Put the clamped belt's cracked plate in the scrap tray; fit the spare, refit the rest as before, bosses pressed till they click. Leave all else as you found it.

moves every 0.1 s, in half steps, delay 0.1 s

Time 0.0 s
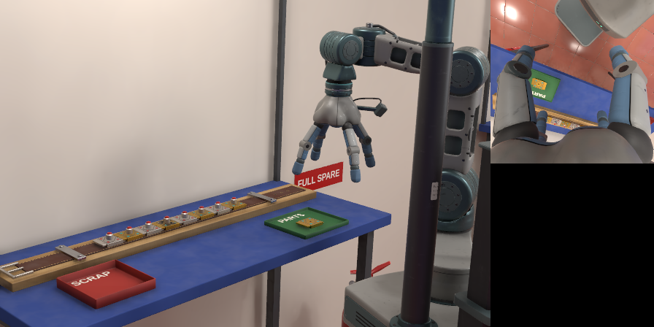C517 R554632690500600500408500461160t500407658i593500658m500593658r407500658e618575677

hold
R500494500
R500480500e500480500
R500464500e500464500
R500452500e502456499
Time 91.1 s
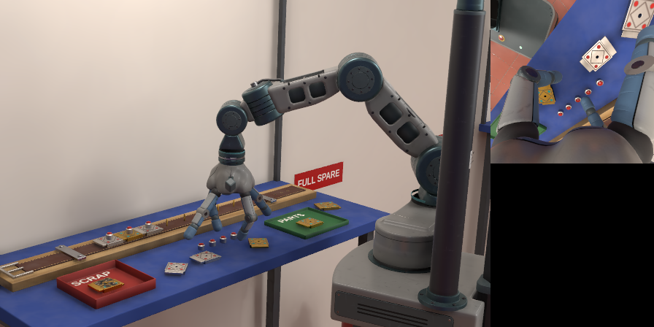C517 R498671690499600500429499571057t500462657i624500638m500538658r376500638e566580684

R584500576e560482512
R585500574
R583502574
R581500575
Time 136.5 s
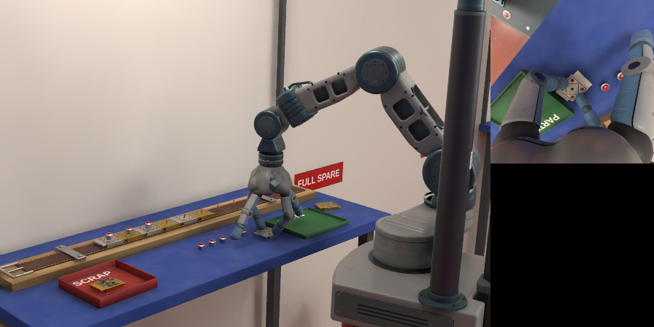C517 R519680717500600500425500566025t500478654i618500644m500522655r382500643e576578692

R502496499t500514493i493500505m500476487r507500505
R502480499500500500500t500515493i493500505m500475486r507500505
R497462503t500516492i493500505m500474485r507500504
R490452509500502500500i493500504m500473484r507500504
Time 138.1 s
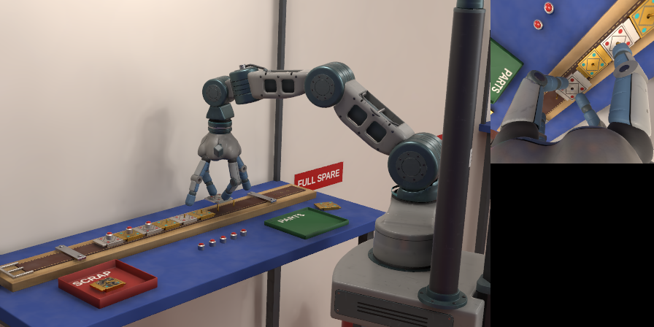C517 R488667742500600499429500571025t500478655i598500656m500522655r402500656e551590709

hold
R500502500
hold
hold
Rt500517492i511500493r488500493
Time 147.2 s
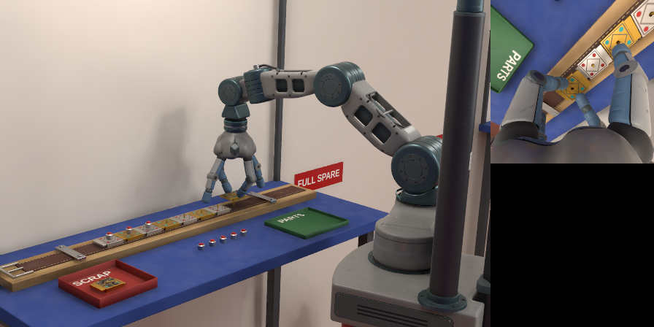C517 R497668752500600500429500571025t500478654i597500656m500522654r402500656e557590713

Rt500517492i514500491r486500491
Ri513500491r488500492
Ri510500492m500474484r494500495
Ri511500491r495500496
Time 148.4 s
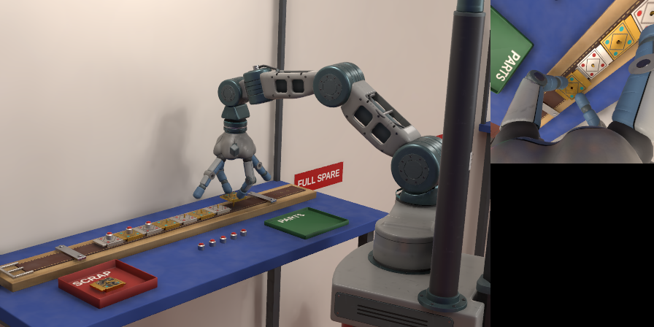C517 R497668752500600500429500571025t500477655i626500636m500521654r377500639e557590713

R500504500
R500508500
R500512500
R500516500
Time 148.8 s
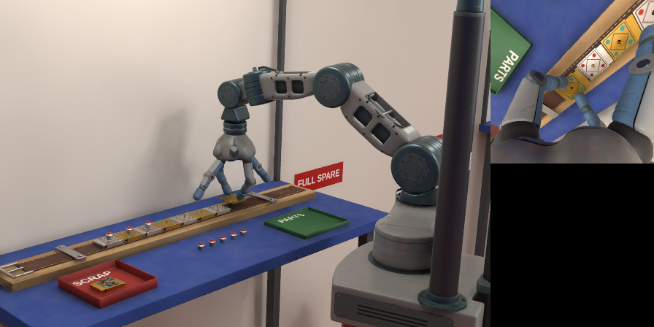C517 R497670752500600500429500571025t500477655i626500636m500521654r377500639e557591713

R500516500
R500514500
R500508500
R502506499
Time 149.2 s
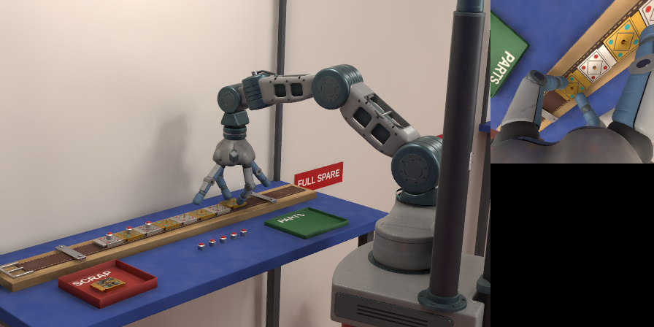C517 R497673752500600500429500571025t500477655i626500636m500521654r377500639e556592714

hold
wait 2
R500502500t500514494m500480489r497500497
Rt500505498m500493497r499500499
Rt500499500i499500500m500501500r501500500
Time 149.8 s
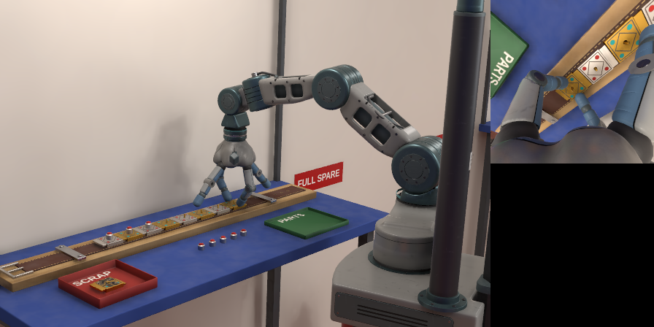C517 R497674752500600500429500571025t500477655i626500636m500521654r376500638e556592714

Rt500496500i499500500m500503500
R500494500t500494500i501500499m500505500r501500501
R500486500t500487502i502500499m500511502
R500478500t500489502i501500500m500511503
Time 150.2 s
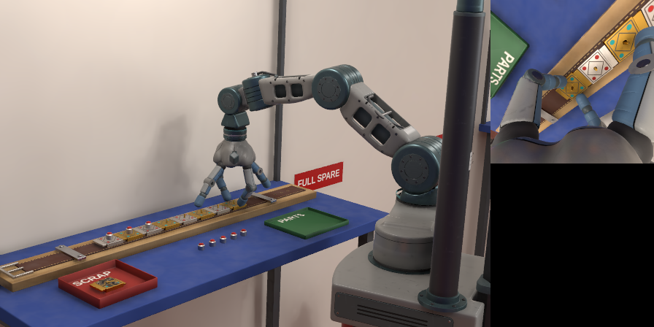C517 R497673752500600500429500571033t500472655i623500638m500525654r377500639e556592714

R500474500i500500501m500509503r499500499
R498476501m500506502
R498482501
R500490500
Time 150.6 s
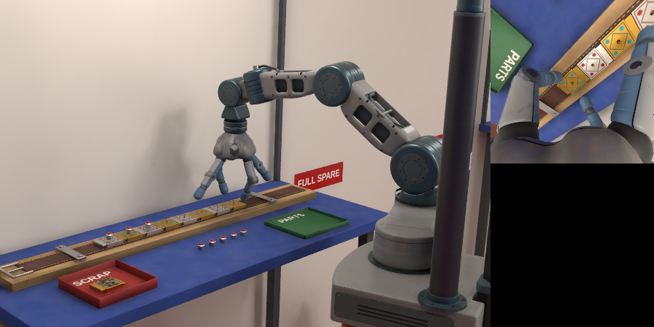C517 R497668752500600500429500571053t500463657i624500638m500535657r377500638e557590713

hold
Rm500501500
hold
R499498498t500505501m500495500
R502494491500498500500t500510501
R503490482500496500500t500505500m500495500
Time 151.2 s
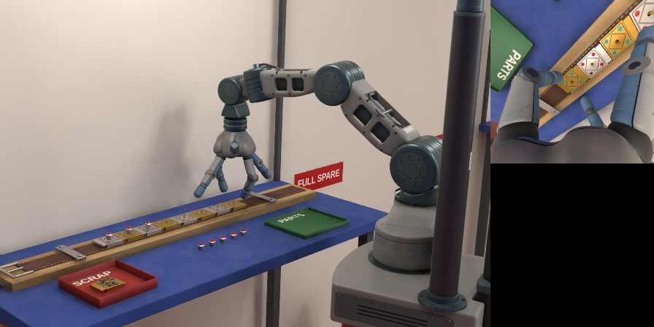C517 R497667752500600500429500571052t500464657i624500638m500536658r376500638e557589713

R507490467500494500500t500505500m500495500
R508492448500490500500t500503499m500497499
R514496423500486500500t500510496i498500502m500488495r504500503
R517498406499484498500t500504498i499500500m500494498r500500501
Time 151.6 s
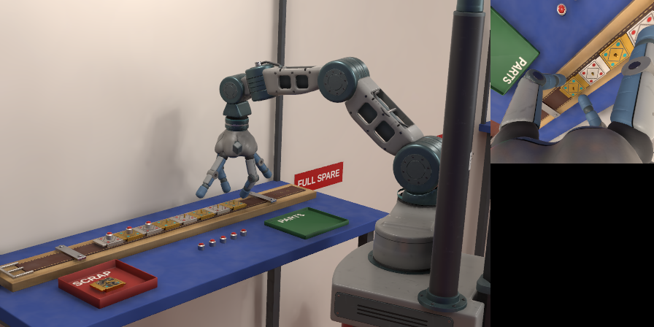C517 R498665745500600500426499567038t500472658i624500638m500529657r376500638e560586709

R520504399499482498500t500508497i498500502m500486495r504500503
R520510399498480501500t500498501i501500499m500501501r498500499e534486449
R517520412498484501500t500495502m500506503r498500498e526494458
R514528432498486501500t500493503
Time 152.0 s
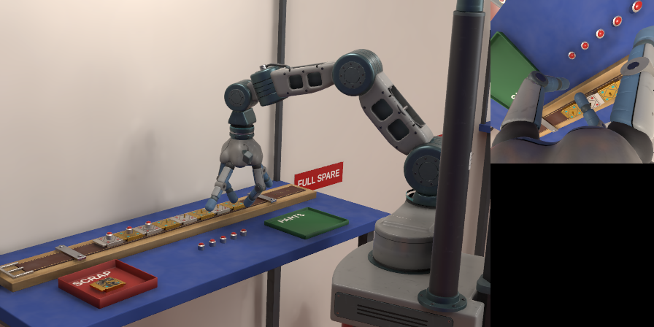C517 R502666725500600501418500557020t500480655i622500640m500519654r379500640e566581698

R505534459498490499500i501500499
R503528481500494500500
R502522493500496500500
R499516498
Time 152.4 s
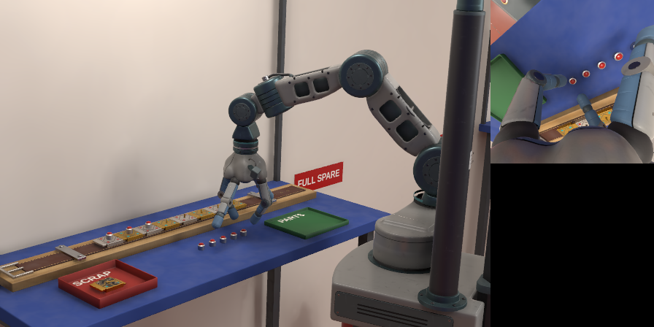C517 R504672714500600500414500551035t500473657i624500638m500527657r376500638e568581693

R500512500
R500508500
hold
hold
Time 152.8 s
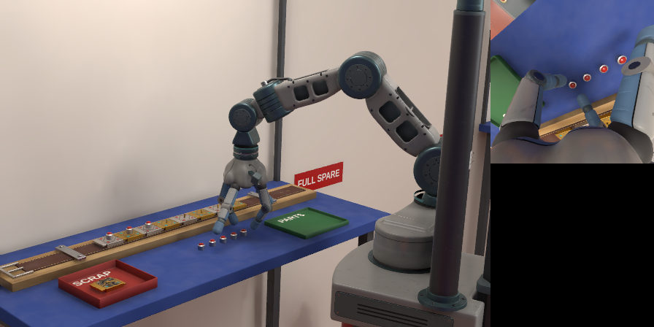C517 R504675714500600500413500550035t500473658i624500638m500527657r376500638e567581693

hold
R500512500t500505500m500496500
R501524498
R501526498t500505500m500495500
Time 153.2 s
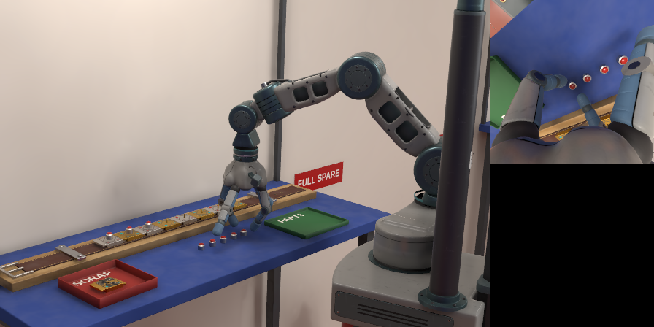C517 R504677714500600500413500550031t500475658i624500638m500525657r376500638e567582694

R500518500t500505500m500495500
R500510500t500505500m500496500
R500506500t500505500m500495500
Rt500505500m500495500
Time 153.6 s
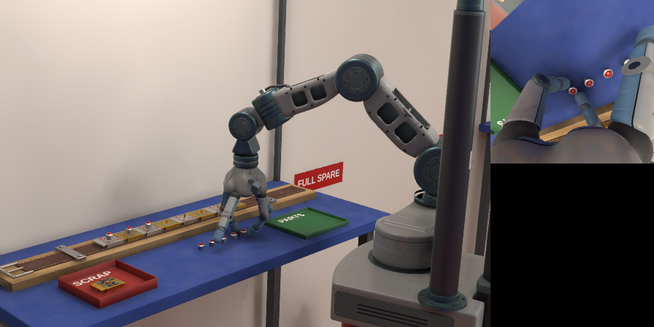C517 R504680714500600500413500550019t500482658i624500638m500520657r376500638e566583694

Rt500505500m500495500
R498502501t500505500m500495500
Rt500502498m500496498
Rt500505496i498500502m500492495r503500503
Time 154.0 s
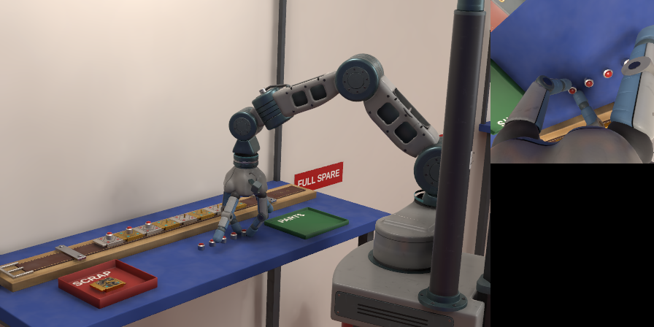C517 R504680714500600500413500550013t500485658i624500638m500517658r376500638e566583694

R498502501t500508495i494500505m500488493r507500506
R500492500i493500506r507500506
R501480502500498500500t500507497i493500506r507500506
R500464506500496500500i493500505r507500505
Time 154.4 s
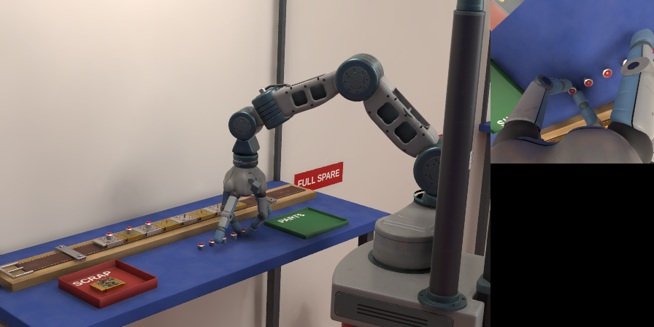C517 R504679714500600500413500550011t500486657i618500643m500516657r382500643e566583694

R498454515500494500500i493500505r507500505
R491448542500492500500i493500505r507500505
R486452568500490500500i493500505r507500505
R484468590500490500500i493500505r507500505
